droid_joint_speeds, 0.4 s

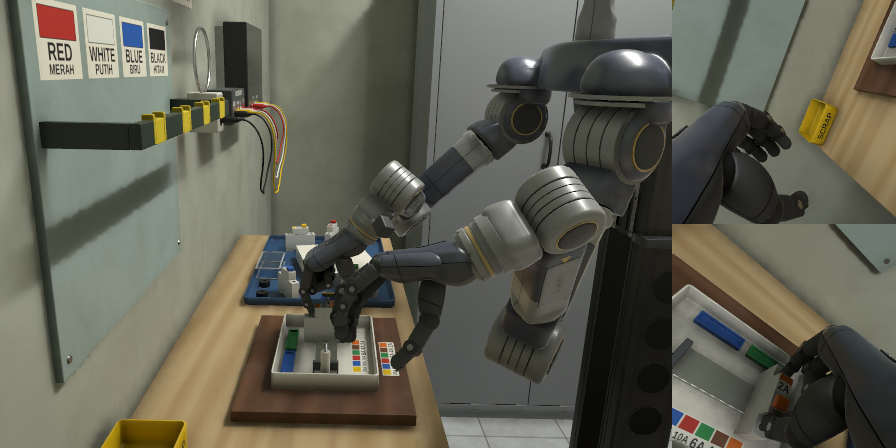R joints -6 50 -64 87 10 -98 69, 469 87 91, -1 -1 -100, 100 -2 -1, 25, tips 15 18 124, 15 72 125, 6 45 63, -10 43 56, -22 42 51. L joints 28 26 32 118 39 -106 -73, 416 423 196, 42 27 -87, -84 48 -26, 46, tips 15 -16 124, 21 -77 125, 4 -78 125, -12 -78 122, -27 -80 109. Torso joints 594. Base. Camera 468 980 483, -1 -96 -26, -100 1 2

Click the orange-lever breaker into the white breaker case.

[0.00, 0.00, 0.01, 0.03, 0.00, -0.03, 0.00, 0.90, 0.000, -0.005, 0.002, 0.000, 0.003, 0.002, 0.000, 0.000, 0.000, 0.000, 0.000, 0.000, 0.000, 0.000, 0.000, 0.00, -0.01, 0.01, 0.01, 0.01, 0.00, 0.00, 0.52, 0.000, 0.000, 0.000, 0.000, 0.000, 0.000, 0.000, 0.000, 0.000, 0.000, 0.000, 0.000, 0.000, 0.000, 0.000, 0.002, 0.000, 0.000, 0.000]
